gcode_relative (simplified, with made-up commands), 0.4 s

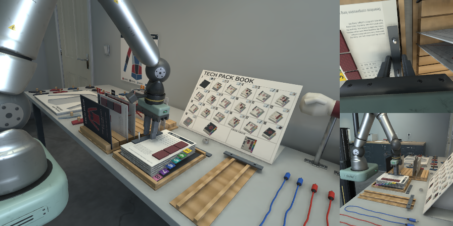R 418 -51 61, 0 10 -100, 1 100 10, 25. Camera 12 -493 349, 71 62 -33, 68 -73 8

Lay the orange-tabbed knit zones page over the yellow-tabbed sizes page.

G91 G1 X-0.1 Y-2.0 Z20.9
